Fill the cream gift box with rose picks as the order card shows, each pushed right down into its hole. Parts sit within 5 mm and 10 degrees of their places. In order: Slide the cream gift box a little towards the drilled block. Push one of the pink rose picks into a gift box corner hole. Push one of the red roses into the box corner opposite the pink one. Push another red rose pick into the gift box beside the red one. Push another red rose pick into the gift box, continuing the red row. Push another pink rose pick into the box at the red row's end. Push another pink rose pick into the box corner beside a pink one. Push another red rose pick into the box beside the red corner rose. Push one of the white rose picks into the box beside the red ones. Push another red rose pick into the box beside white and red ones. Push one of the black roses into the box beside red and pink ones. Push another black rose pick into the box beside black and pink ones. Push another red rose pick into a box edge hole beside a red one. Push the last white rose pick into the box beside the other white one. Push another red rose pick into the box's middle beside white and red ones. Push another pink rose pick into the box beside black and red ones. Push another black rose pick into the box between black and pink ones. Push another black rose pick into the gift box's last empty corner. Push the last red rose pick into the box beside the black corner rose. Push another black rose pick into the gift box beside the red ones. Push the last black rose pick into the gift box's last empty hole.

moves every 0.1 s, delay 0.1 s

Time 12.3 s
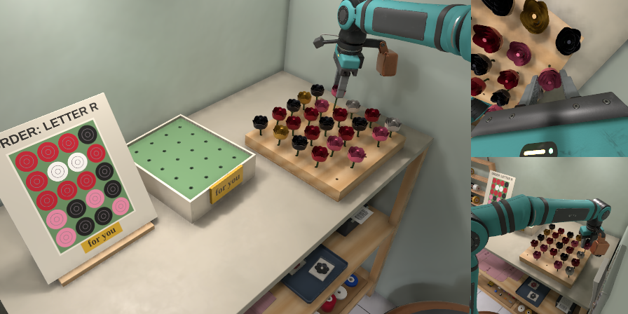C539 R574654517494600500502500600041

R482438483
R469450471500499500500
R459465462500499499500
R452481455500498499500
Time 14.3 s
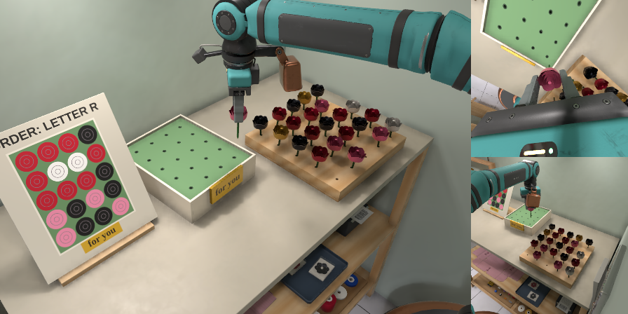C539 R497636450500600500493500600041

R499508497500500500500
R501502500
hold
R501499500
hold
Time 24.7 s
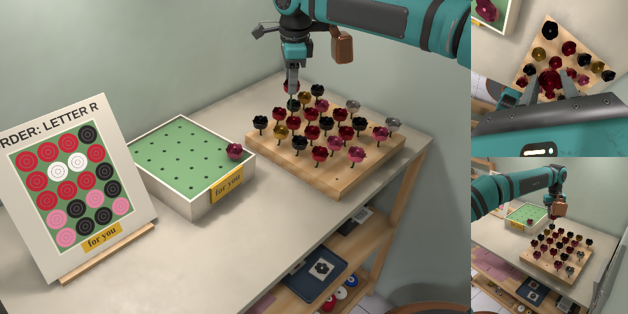C539 R530631478504600501498500600041

R430500481
R430500481499499502500
R430499481499498502500
R431499481
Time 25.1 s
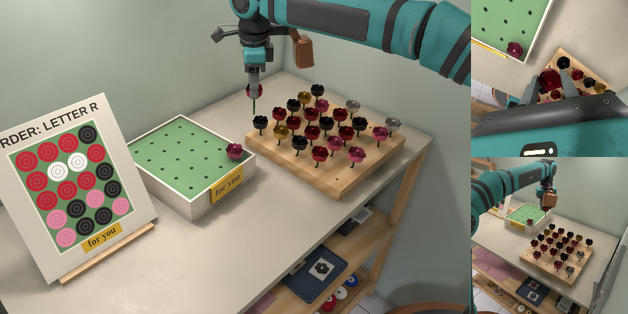C539 R503631471503600500497500600041

R431499481
R431499481500499502500
R431499481
R432499481500498502500
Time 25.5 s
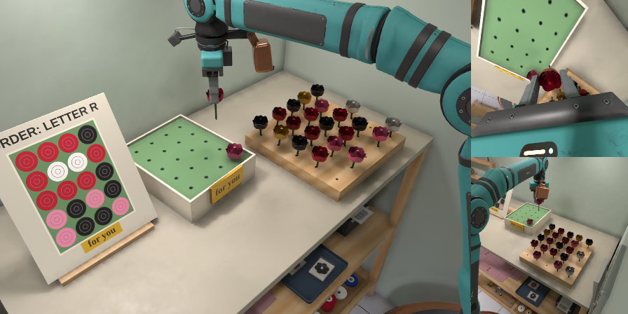C539 R482631466502600500495500600041

R432499481
R432499482
R433500482
R436505483
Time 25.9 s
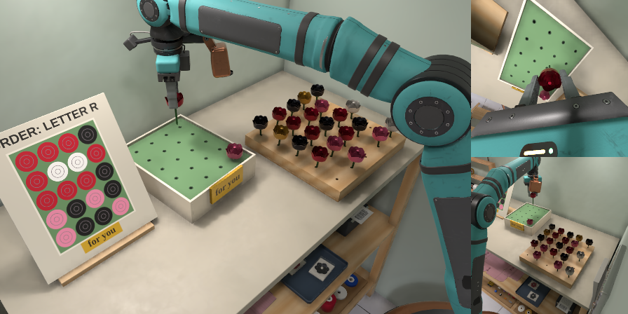C539 R455631460501600500494500600041

R442511484
R458517488
R475520493
R491514497
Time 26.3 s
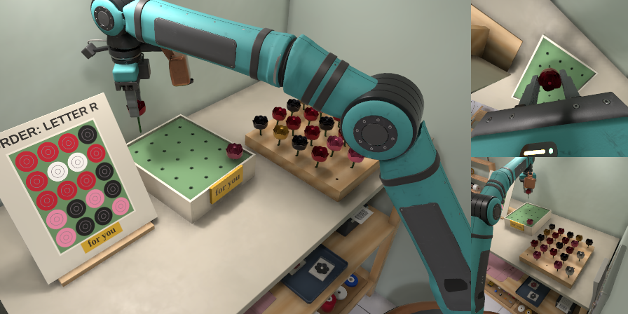C539 R436636455501600500494500600041

hold
hold
R501499500
hold
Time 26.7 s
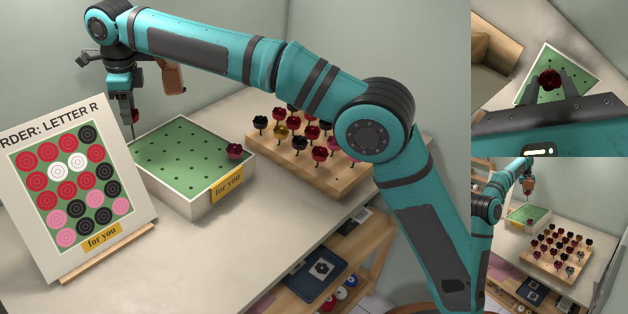C539 R434639455500600500494500600041

hold
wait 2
R503498500
hold
hold
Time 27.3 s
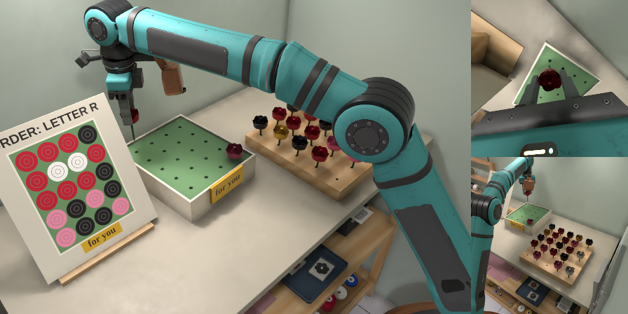C539 R434639455500600500494500600041

R502498500
R502498500
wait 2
R501505500
R501513500
R501522500
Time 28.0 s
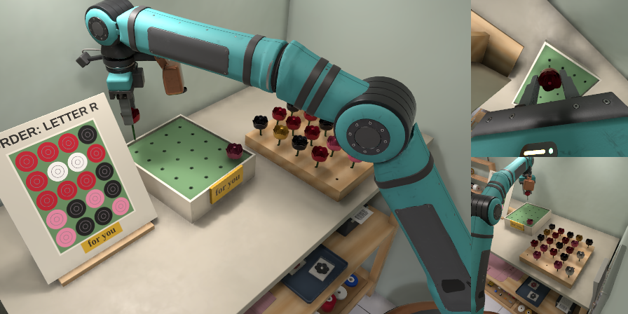C539 R435640455500600500494500600041

R501526500
R501529500
R501531500
R501532500
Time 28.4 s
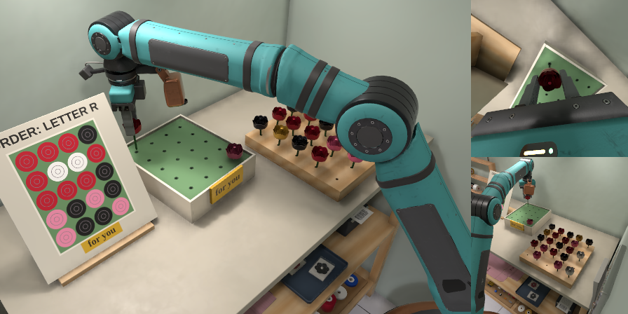C539 R435649455500600500494500600041

R502531500
R502525500
R502518500
R502509500
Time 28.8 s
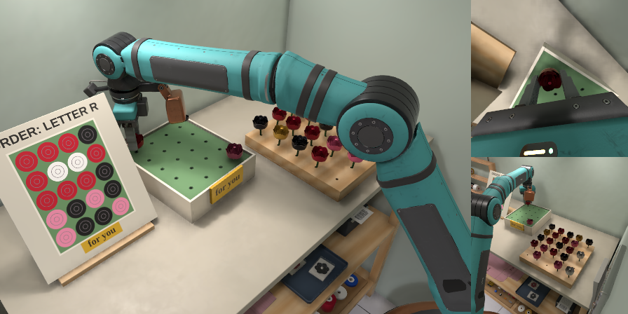C539 R435660455500600500494500600041

R501504500
hold
hold
R501500500500500500516
hold
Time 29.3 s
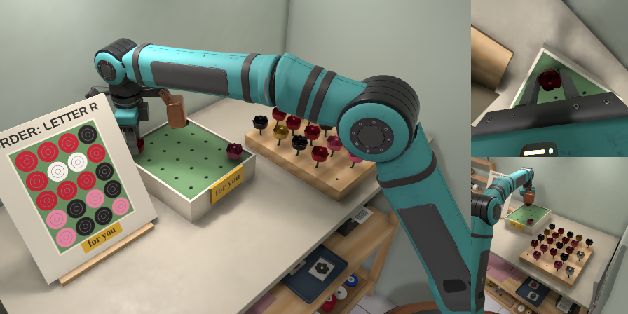C539 R435661455500600500494500600041

hold
hold
hold
hold
